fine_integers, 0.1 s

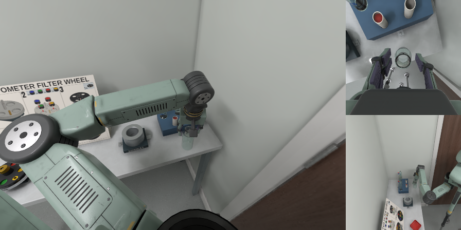R 597 129 112, 24 10 -97, 38 -93 0, 60. Camera 231 35 545, 66 30 -68, 42 -91 0
59728,12892,11183,-30108,-5915,-3972,6044

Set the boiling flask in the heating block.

59729,12891,11202,-30110,-5916,-3968,3039
